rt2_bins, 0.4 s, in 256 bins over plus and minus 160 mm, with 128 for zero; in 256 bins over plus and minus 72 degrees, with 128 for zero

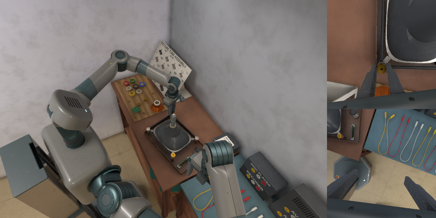R 348 -400 379, 0 0 -100, 0 -100 0, 128. L 657 123 90, 0 0 -100, -98 -18 0, 26. Base. Camera 54 -508 1144, 42 50 -76, 78 -63 2

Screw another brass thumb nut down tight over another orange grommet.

0 128 128 128 128 128 128 0 128 128 128 128 128 43 224 128 128 128
